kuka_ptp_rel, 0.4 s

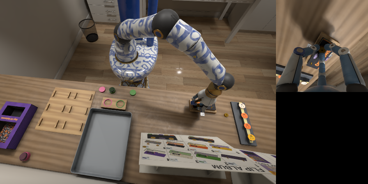R joints -45 50 20 78 -19 55 -111, 361 470 53, 0 -1 -100, -100 0 0, 16, tips 0 -16 147, 14 8 147, -14 8 147. Torso joints 514. Base. Camera 682 168 746, -47 -8 -88, -12 99 -2

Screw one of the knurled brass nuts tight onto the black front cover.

PTP_REL {A1 -0.20, A2 -0.43, A3 -0.45, A4 0.44, A5 0.56, A6 -0.45, A7 34.26}
GRIP(1.4)
SET_torso({t1 -1.0})
